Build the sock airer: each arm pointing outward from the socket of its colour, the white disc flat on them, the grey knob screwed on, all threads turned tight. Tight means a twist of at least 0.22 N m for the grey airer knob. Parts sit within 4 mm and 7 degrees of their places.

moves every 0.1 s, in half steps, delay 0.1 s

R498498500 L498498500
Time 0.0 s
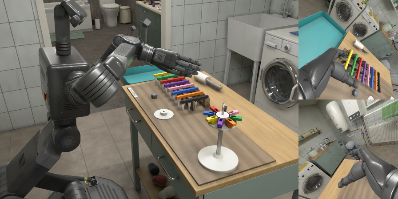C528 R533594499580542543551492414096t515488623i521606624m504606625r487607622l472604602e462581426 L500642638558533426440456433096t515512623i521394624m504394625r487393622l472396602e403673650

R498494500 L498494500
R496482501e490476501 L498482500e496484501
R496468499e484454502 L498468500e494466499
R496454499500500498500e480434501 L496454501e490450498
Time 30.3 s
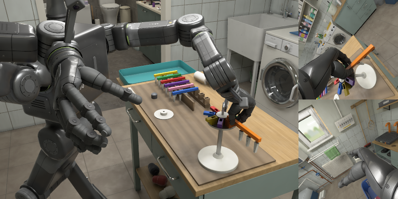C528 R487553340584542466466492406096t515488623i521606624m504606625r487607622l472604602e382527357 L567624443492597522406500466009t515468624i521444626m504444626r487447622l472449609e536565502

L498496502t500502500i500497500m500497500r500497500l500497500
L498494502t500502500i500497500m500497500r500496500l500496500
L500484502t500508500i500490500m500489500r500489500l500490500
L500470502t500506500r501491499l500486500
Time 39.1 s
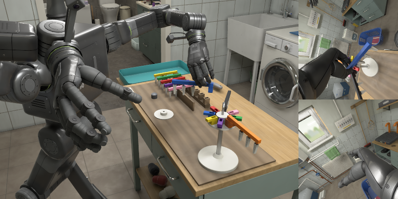C528 R487553340584542466466492406096t515488623i521606624m504606625r487607622l472604602e382527357 L543606473535592484538502593008t515466624i521444626m504444625r487450621l472448609e517566573

L499552464
L501552492
L500536502
L499518504m501504498r500500501
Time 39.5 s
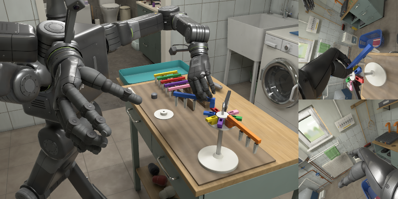C528 R487553340584542466466492406096t515488623i521606624m504606625r487607622l472604602e382527357 L543615465535592481542503591008t513466625i521445626m504442626r488452620l472448609e520569570

hold
hold
L500498500500502500500t502487496i499508497
hold
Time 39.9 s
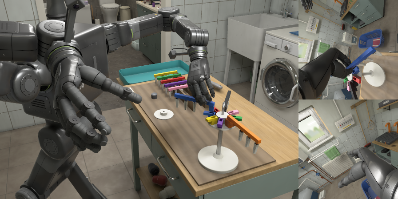C528 R487553340584542466466492406096t515488623i521606624m504606625r487607622l472604602e382527357 L542616465535592481542503591008t513466625i521445626m505442626r487452621l472448609e520569570

hold
hold
hold
Lt503488496
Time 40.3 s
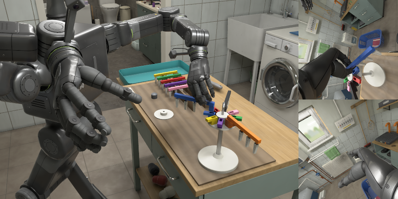C528 R487553340584542466466492406096t515488623i521606624m504606625r487607622l472604602e382527357 L542616465535592480543503590008t513466625i521445626m505442626r487452621l472448609e520569570

L500500502
hold
hold
hold
L502500500496492501500
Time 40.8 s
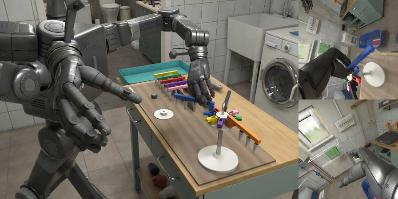C528 R487553340584542466466492406096t515488623i521606624m504606625r487607622l472604602e382527357 L543616465535592480543503590008t514466624i521444626m505442626r488452621l472448609e520569570

L502502500492486501500
L502504500490482503500
L502504498490484503500
L502504500494490501500t504488497e495496505
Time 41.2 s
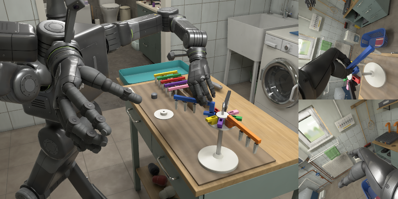C528 R487553340584542466466492406096t515488623i521606624m504606625r487607622l472604602e382527357 L543617465535591479534508594008t514466624i521444626m505442626r488452621l472448609e519570572

L500508500498496500500
L500510500
L500516500
L500518500
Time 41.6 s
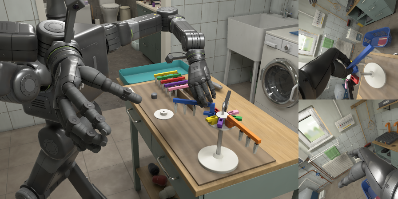C528 R487553340584542466466492406096t515488623i521606624m504606625r487607622l472604602e382527357 L543619465536591479531510595008t515466625i521444626m505443625r488452621l472448609e518570572

L500520500
L500520500
L500518500
hold
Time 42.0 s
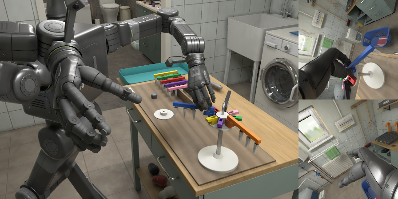C528 R487553340584542466466492406096t515488623i521606624m504606625r487607622l472604602e382527357 L543623465536591479531510594008t515466625i521444626m505443625r487452621l472448609e519571572

hold
hold
Lt502491497i500507497m500502499
Lt501497499i500502499m500501500
L502498502t500501500i500499500m500499500l500499500
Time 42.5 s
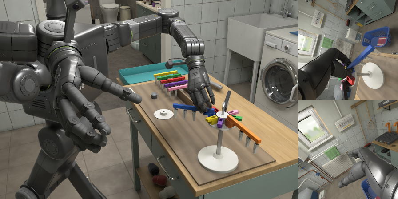C528 R487553340584542466466492406096t515488623i521606624m504606625r487607622l472604602e382527357 L543624465536591479531510594008t515466625i522444626m505442625r487451622l472448609e519572572

Lt500501500i499499500m500499500r500498500l500498500
L500496500t500502500i500498500m500498500r500497500l500497500
L500494500t500502500i500498500m500497500r500496500l500497500
L500484500t500505500i500493500m500495500r500493500l500494500
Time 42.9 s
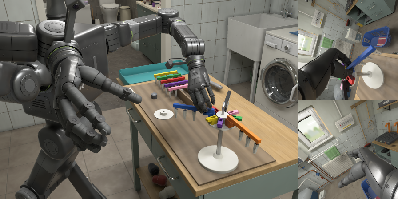C528 R487553340584542466466492406096t515488623i521606624m504606625r487607622l472604602e382527357 L543623465536591479531510595012t515469625i521442626m505440626r487449621l472446609e519571572

L500472502500498500500t500508500i500488500m500491500r500488500l500486500
L501446510498492502500t500505499i500491499r500484500
L506428523495482505500l500490500
L511444549489462508500m499499500l500495500
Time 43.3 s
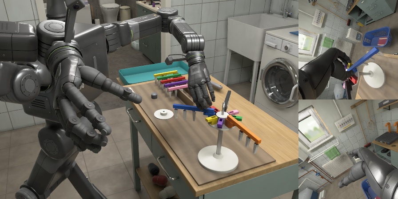C528 R487553340584542466466492406096t515488623i521606624m504606625r487607622l472604602e382527357 L543616466536591479528511595028t515475624i521432626m505432626r487435621l472433609e516570575

L515478573487442510500
L517502588484432513500
L518506590483430511500t500500501
L519508588483430511500
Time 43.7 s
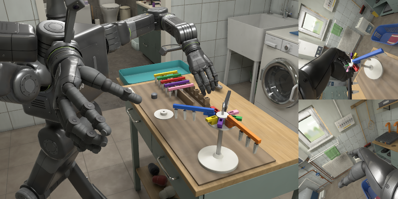C528 R487553340584542466466492406096t515488623i521606624m504606625r487607622l472604602e382527357 L546612481536592484489521597029t515475624i521431625m504431626r487431621l472429609e502573587

L519510584483430509500
L519510584483430509500
L519510584483430507500
Re502500500 L519510586483430507500e443516523
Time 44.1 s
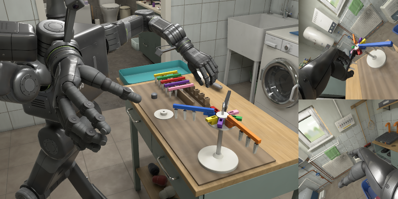C528 R487553340584542466466492406096t515488623i521606624m504606625r487607622l472604602e382527357 L550614498537593491445529578028t515475625i521431625m504431626r487431621l472429609e488576595

L515514587482430505500e446518518
L513516585482430505500e454518515
L511518585482428505500
L510520583481430505500
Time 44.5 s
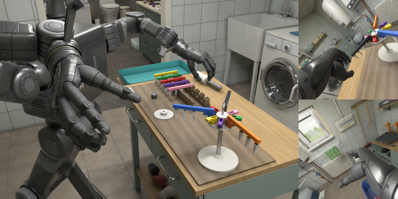C528 R487553340584542466466492406096t515488623i521606624m504606625r487607622l472604602e382527357 L552617516536593497415534539028t515475625i521431625m504431626r487431621l472429609e478579598

L509522584481430505500
L507524584480430503500
L503526585482430503500
L500528583482430505500
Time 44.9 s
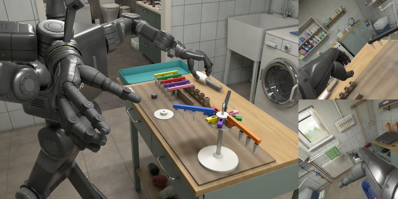C528 R487553340584542466466492406096t515488623i521606624m504606625r487607622l472604602e382527357 L553621533534594501407534490028t515475625i521431625m504431626r487431621l472429609e474580599

L500530583481430505500e498510500
L498532581481430505500
L494534582481430505500
L492536582482430505500
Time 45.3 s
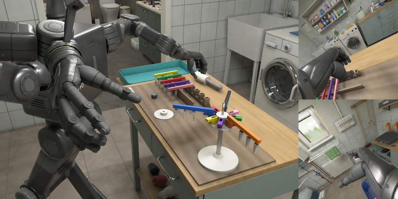C528 R487553340584542466466492406096t515488623i521606624m504606625r487607622l472604602e382527357 L553628550531595503422527444028t515475625i521431625m504431626r487431621l472429609e473582599

L490538582482430505500
L490538580482430505500
L488538581482430505500
L488538583483430507500e506506497
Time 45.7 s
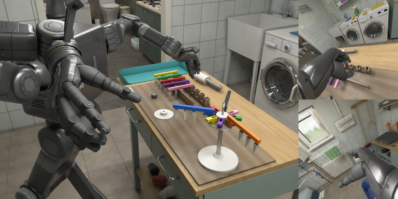C528 R487553340584542466466492406096t515488623i521606624m504606625r487607622l472604602e382527357 L550635567526597505457516411028t515475625i521431625m504431626r487431621l472429609e474582599

L488538583485430506500e508508497
L488538581487430506500e512498498
L490540578488432504500e516490498
L490550568490440503500e521492495
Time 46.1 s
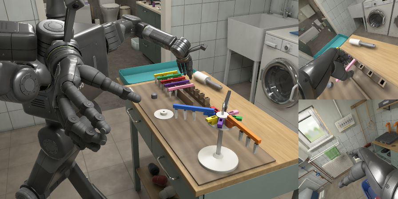C528 R487553341584542466466492406096t515488623i521606624m504606625r487607622l472604602e382527357 L547643584520598505503504400028t515475625i521431625m504431626r487431621l472429609e475582599

L494556552492452503500
L496550529496474503500
L500536510498490502500
L500518500
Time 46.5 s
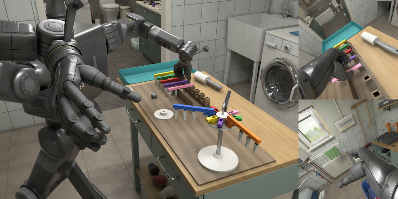C528 R487553341584542466466492406096t515488623i521606624m504606625r487607622l472604602e382527357 L546654593517598505530500405028t515475625i521431625m504431626r487431621l472429609e479581598

hold
hold
hold
hold
hold
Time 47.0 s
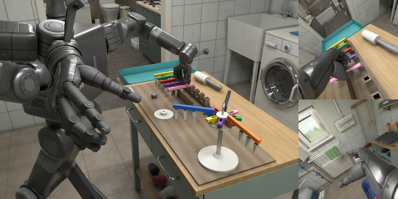C528 R487553341584542466466492406096t515488623i521606624m504606625r487607622l472604602e382527357 L546655593516599505530500405028t515475625i521431625m504431626r487431621l472429609e480580597

L503498493
hold
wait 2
L497498496
L495500495500502498500t500496500i500503500m500504500r500503500l500503500
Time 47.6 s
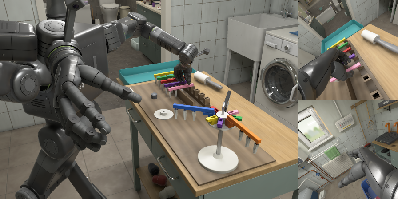C528 R487553341584542466466492406096t515488623i521606624m504606625r487607622l472604602e382527357 L546655592516599505530500405028t515475625i521431625m504431626r487431621l472429609e480580597

L495510495t501496499i500501500m500502499r500504500l500504500
L497520496t501492498i500504499m500503499r500506500l500506500
L500526498t500495500i500504500m500505500r500503500
L502524498i500504500r500505500l500505500
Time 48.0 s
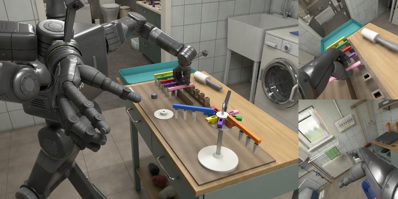C528 R487553341584542466466492406096t515488623i521606624m504606625r487607622l472604602e382527357 L545659592517598505530500405018t515468624i521435625m504435625r487436621l472435609e481580597

L502516498i500503501m500505501r500505500l501505500e516488498
L502508498t500496500i500505500m500506500r500505500l501505500
Lt500495500i500505500m500506500r500505500l500505500
Lt500495500i500506500m500506500r500505500l500505500
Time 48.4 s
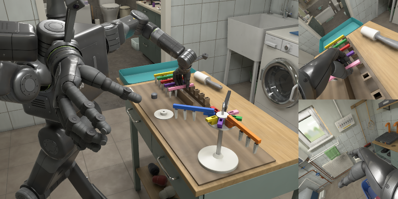C528 R487553341584542466466492406096t515488623i521606624m504606625r487607622l472604602e382527357 L545661592517598505530500404010t515466625i521440626m504442626r487442622l473441609e483578597

Lt500500499m500501499r500505500l500505500
Lt500495498i500502499m501502498r500504500
Lt501489496i499503498m501502498
Lt501485496i499504498m500504499
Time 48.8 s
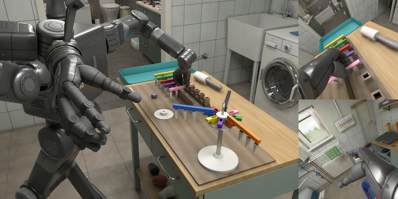C528 R487553341584542466466492406096t515488623i521606624m504606625r487607622l472604602e382527357 L545661592517598505530500404009t515466624i521441626m504443625r487446622l473446609e483578597

L502492498
L500482498t500487496i500505498r500502499
L500464500t500488496i500506498m501504498
L500444500r501503499
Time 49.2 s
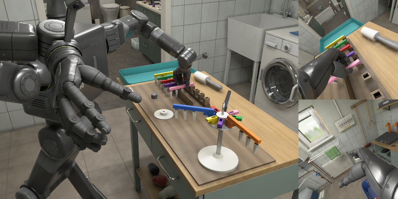C528 R487553341584542466466492406096t515488623i521606624m504606625r487607622l472604602e382527357 L545658592517598505529500404007t515465625i521441625m504443626r487446622l473446609e481579597

L500428498
L501420496
L501434496
L502454498
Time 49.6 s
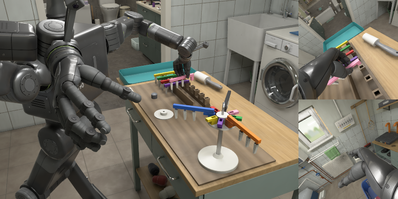C528 R487553341584542466466492406096t515488623i521606624m504606625r487607622l472604602e382527357 L545644592517598505530499404007t516465624i521441625m504444626r488447622l473446609e476579599

L502476498
L502490498
hold
hold
L506492485502508500500
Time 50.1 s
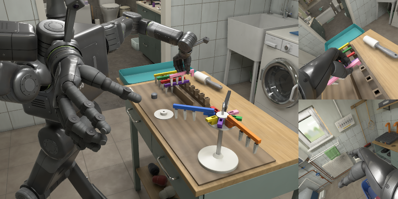C528 R487553341584542466466492406096t515488623i521606624m504606625r487607622l472604602e382527357 L545641592517598505530499404007t516465624i521441625m504444626r488447622l473446609e475579599

L510484470504520499500
L514472443508538497500e502506498
L517464423512552496500
L521458408513564494500
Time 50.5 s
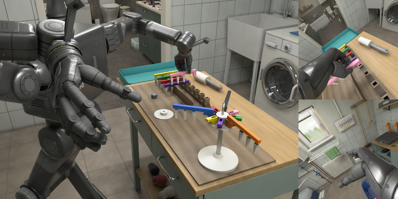C528 R487553341584542466466492406096t515488623i521606624m504606625r487607622l472604602e382527357 L547637583520598505507504400007t516465624i521441625m504444626r488447622l473446609e476579599

L524454403514568496500
L526454401514568496500
L526456403516568498500
L526458401516570498500
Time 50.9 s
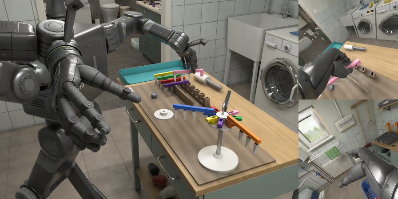C528 R487553340584542466466492406096t515488623i521606624m504606625r487607622l472604602e382527357 L552628564525597504462514409007t516465624i521441625m504444626r488447622l473446609e479578598

L524458403516568498500t498489496
L526460401516570500500
L524462403518568501500
L526462401518568501500
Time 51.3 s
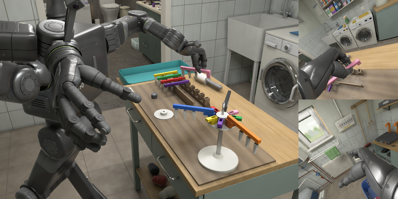C528 R487553340584542466466492406096t515488623i521606624m504606625r487607622l472604602e382527357 L556620545527596504425523438007t516465624i521441625m504444625r488447622l473446609e485576596

L526464401517568504500
L526466401515570506500
L526468403515570506500
L526470403513568508500
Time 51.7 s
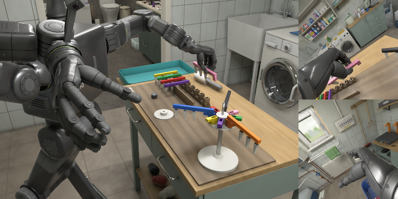C528 R487553340584542466466492406096t515488623i521606624m504606625r487607622l472604602e382527357 L561614525525597502405525482007t516465624i521441625m504444625r488447622l473446609e493575592

L528472403512568510500
L528474405510568513500
L528476405508570513500e549480464
L527480407506568515500e553476460
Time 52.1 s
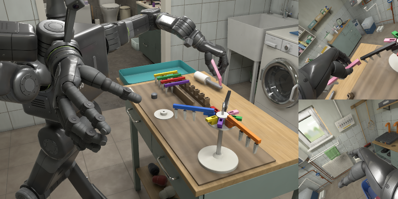C528 R487553340584542466466492406096t515488623i521606624m504606625r487607622l472604602e382527357 L566609506517598500406517530007t516465624i521441625m504444625r488447622l473446609e503572586

L527484409505568518500e557470451
L528488407503568520500e561476446
L529486409499568520500e563478436
L527488409497568519500
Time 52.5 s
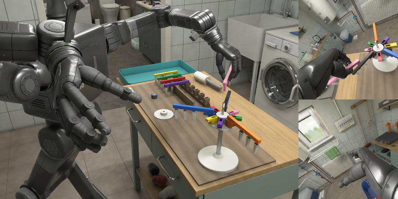C528 R487553340584542466466492406096t515488623i521606624m504606625r487607622l472604602e382527357 L571606488503600497428504569007t516465624i521441625m504444625r488447622l473446609e515567575

L527488409495568519500
L527494407491568518500
L525508413491564518500
L517534437492546511500
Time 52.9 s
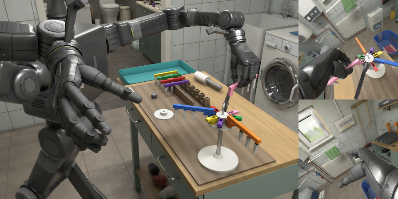C528 R487553340584542466466492406096t515488623i521606624m504606625r487607622l472604602e382527357 L576606470488599494466501594007t516465624i521441625m504444625r488447622l473446609e528567557

L509556466493526505500
L502554490496512501500
L500536500498504500500
L498514502
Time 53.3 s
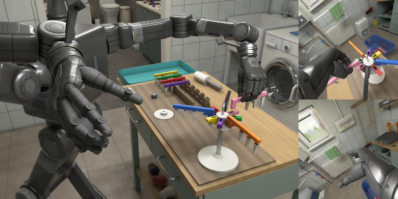C528 R487553340584542466466492406096t515488623i521606624m504606625r487607622l472604602e382527357 L577615465485599493478503597007t516465624i521441625m504444625r488447622l473446609e531573551

L498504502i500505498m500503499r500503498
hold
hold
hold
